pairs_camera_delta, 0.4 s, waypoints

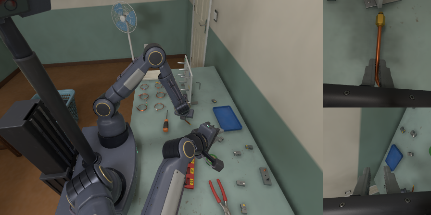R 204 98 611, 71 -9 70, -29 87 40, 24. L 160 55 1114, 24 26 94, 94 18 -29, 7. Base. Camera 835, -6 -74 -67

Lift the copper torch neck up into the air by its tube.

R: position x=-1 y=+0 z=+0 | L: position x=+15 y=-31 z=-73 rotation rx=-2.6 ry=+7.3 rz=+3.6 grip=-7
